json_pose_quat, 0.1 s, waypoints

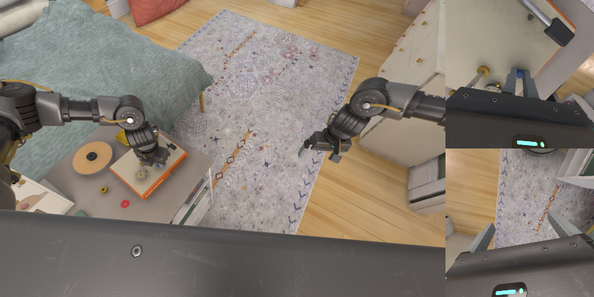R 482 -299 136, 1 -1 -100, 0 100 -1, 110. L 425 299 63, 0 0 -100, -22 -98 0, 14. Base. Camera 116 36 754, 51 2 -86, 8 -100 2
{"right": {"position": [0.482, -0.299, 0.136], "rotation": [0.003, 0.000, 1.000, -0.003], "gripper": 0.110}, "left": {"position": [0.425, 0.299, 0.063], "rotation": [0.000, 0.994, -0.109, 0.001], "gripper": 0.014}, "base": [0.000, 0.000, 0.000]}

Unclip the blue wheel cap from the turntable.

{"right": {"rotation": [0.000, 0.000, 1.000, 0.000]}, "left": {"position": [0.425, 0.299, 0.062], "rotation": [0.000, 0.994, -0.110, -0.003], "gripper": 0.032}}
